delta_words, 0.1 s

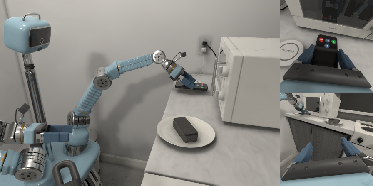R -255 406 607, 97 12 19, 22 -30 -93, 94. L 272 375 1010, 79 57 -21, -26 0 -96, 79. Camera 1335, 0 39 92, 100 0 0

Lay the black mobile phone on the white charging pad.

R right 0 tipaway 0 L right 16 down 1 away 58 tipaway 0 close 13
